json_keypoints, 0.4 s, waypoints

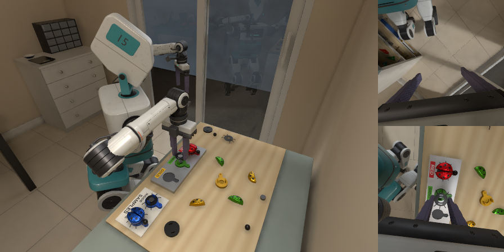R 181 -370 80, 0 -2 -100, 56 -83 1, 42. L 440 201 89, 0 0 -100, 0 100 0, 128. Base. Camera -49 -956 672, 34 74 -58, 91 -42 -1
{"right": {"points": [181.2, -367.9, 200.1, 163.3, -344.2, 79.7, 198.3, -395.9, 80.5]}, "left": {"points": [439.9, 200.8, 208.6, 439.9, 274.8, 88.6, 439.9, 126.8, 88.6]}, "base": [0.0, 0.0, 0.000]}

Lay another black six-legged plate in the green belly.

{"right": {"points": [180.9, -366.4, 184.6, 166.3, -345.0, 64.5, 196.2, -388.2, 64.6]}, "left": {"points": [439.9, 200.5, 208.7, 439.9, 274.5, 88.7, 439.9, 126.5, 88.8]}}
